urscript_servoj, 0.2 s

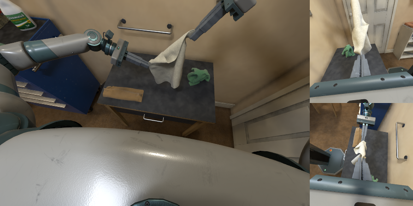R joints 91 41 -68 115 107 -81 -13, 527 -72 1197, 1 50 -87, 100 0 1, 2. L joints 64 59 -81 110 133 -41 -71, 531 117 1012, 0 -90 -43, -100 0 1, 2. Torso joints 770. Base. Camera 115 10 1472, 41 6 -91, 15 -99 0
servoj([1.5801, 0.7166, -1.1800, 2.0095, 1.8636, -1.4157, -0.2304]) # right
rq_move(251) # right
servoj([1.1189, 1.0294, -1.4152, 1.9237, 2.3203, -0.7101, -1.2452]) # left
rq_move(251) # left
set_torso([0.770])
set_base([0.000, 0.000, 0.0000])

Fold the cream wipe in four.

servoj([1.5820, 0.7161, -1.1788, 2.0075, 1.8659, -1.4173, -0.2310]) # right
rq_move(246) # right
servoj([1.0890, 0.9934, -1.4274, 1.9048, 2.3550, -0.6708, -1.2991]) # left
rq_move(255) # left
set_torso([0.768])
set_base([0.000, 0.000, 0.0002])
